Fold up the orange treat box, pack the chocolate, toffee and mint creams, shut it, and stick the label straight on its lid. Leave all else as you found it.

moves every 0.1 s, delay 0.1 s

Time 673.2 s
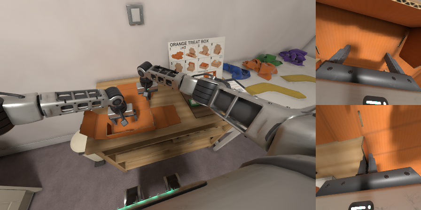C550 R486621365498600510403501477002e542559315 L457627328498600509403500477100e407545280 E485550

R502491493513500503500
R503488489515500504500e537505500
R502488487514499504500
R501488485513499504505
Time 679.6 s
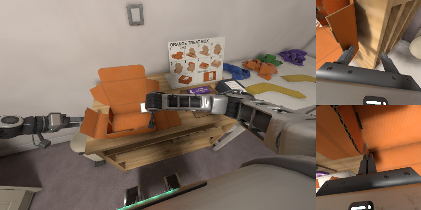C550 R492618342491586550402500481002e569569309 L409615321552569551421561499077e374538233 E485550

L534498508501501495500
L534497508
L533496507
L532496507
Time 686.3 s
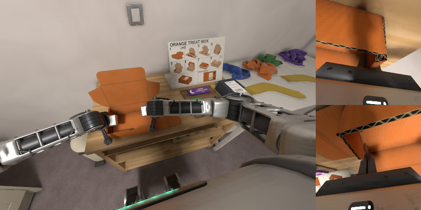C550 R492619341489581557402500481002e570571308 L438625325489586549402500479010e390563253 E485550

L499518500
L499518500
hold
hold
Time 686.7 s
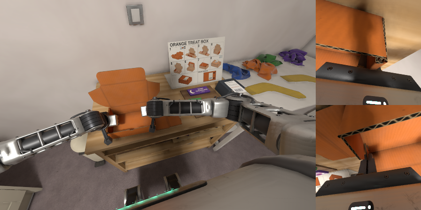C550 R492619341489581557402500481002e570571308 L438626325489587548402500479010e390564253 E485550

hold
hold
hold
R501511499495500499511 L499516500501501500490
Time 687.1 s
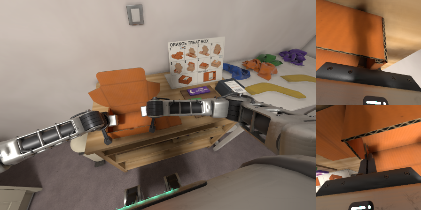C550 R492619341489581557402500481002e570571308 L438626325489587548402500479009e390564253 E485550

R501508499
R500493500497500499500
R500480496 L499515500
R501472495
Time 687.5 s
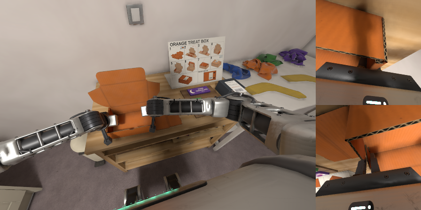C550 R493617339490583554402500481013e570570308 L438625325489587548402500479009e390563253 E485550

R505470494498500500500
R522478494495499501500e525485501 L499514500501501499500
R541490496491498502500e546481493 L500514500501501498500
R550496498490497503500 L500514500501501497500
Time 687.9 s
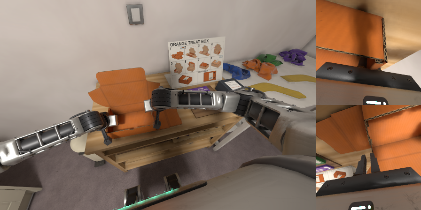C550 R500607337488586550402498479013e575566309 L438626325490587549402501479009e390563252 E485550

R550500499491497503500 L500514500501501496500
R547506505493498505500 L500514500502500496500
R544512511496498507500 L500514500501500497500
R542516514498499507500
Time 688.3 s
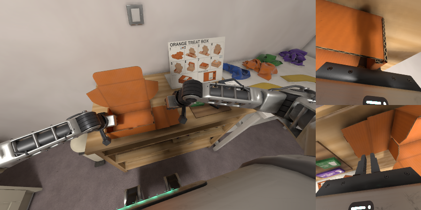C550 R521608337480590539403489476013e599557300 L438626325494587550402506479009e389563251 E485550

R539518513498499507500 L500514500501500499500
R532524510498498507500
R523530507499498507500
R511531503
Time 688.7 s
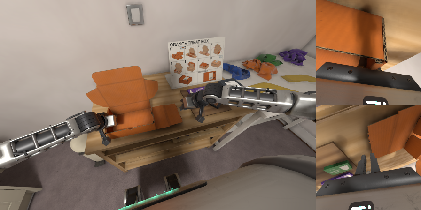C550 R537617342469588536406478474013e613550288 L438626325495587550402506479009e389563250 E485550

R500527500
R489516499
R484504498500500501500
R486495498499500503500 L500514500501500501500
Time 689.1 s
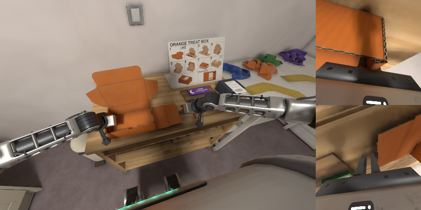C550 R535625341467587536407475474013e612554288 L438626325495587550402506479009e389563250 E485550

R489490499498499505500 L500514500500500502500
R485487498498498509500e502493502 L500514500500500503500
R478488497498497512500 L500514500500501502500
R473490495497496514500 L500514500500501501500
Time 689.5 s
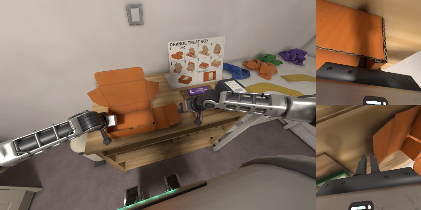C550 R530620341456584533411464473013e612552288 L438625325490587549402501479009e390563252 E485550

R471491494497495516500 L500514500501501501500
R472492495497496514500
R474493496498498510500
R481496497499498506500
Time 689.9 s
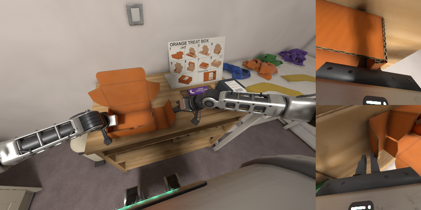C550 R520617339441576528420448471013e612552288 L438625325489587548402500479009e390563252 E485550

hold
hold
hold
R495500501499499504540
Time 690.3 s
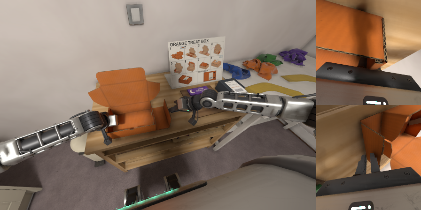C550 R517616338438573527422445470013e611554289 L438625325489587548402500479009e390563252 E485550

R491498503498499507540
R488497504498499508540
R485495503499499507540
R477495500500499504540
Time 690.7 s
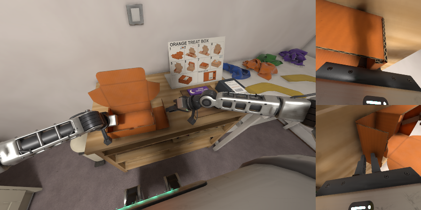C550 R513614338430567524429436470046e610555290 L438625325489587548402500479009e390563252 E485550

R470494496500500501531
R468494495500500500500
R470496494
R473498495
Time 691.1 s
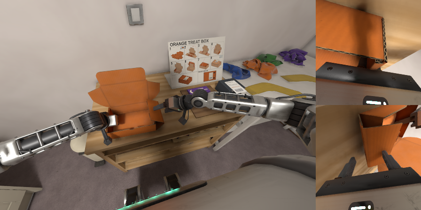C550 R500611336429566524430435469077e603560294 L438625325490587548402500479009e390563252 E485550

R476499496
R480497497500500501500
R485495498
R491496499
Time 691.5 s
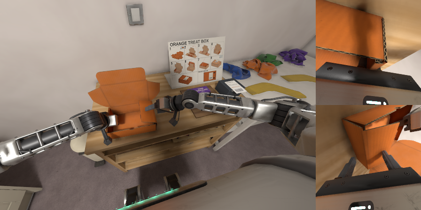C550 R492610334428565524431435469077e598565296 L438625325490587548402500479009e390563252 E485550

hold
hold
hold
R499501501499499500475
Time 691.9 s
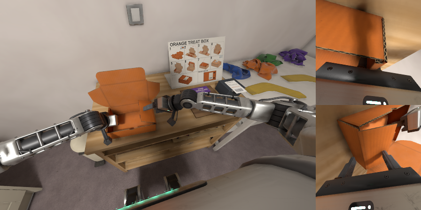C550 R491609334428565524431435469077e598565296 L438625325490587548402500479009e390563252 E485550

hold
R500502502500500500500
hold
R499503500500501496500
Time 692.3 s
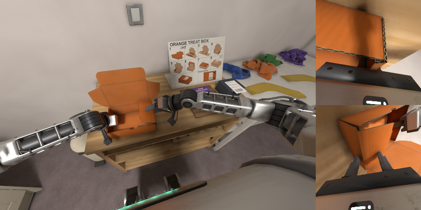C550 R491609334427565524431434469053e598565296 L438625325490587548402500479009e390563252 E485550

R498505499502503488500e489502508
R496506498503504483500
R497506498503504481500
R498506498503504481500
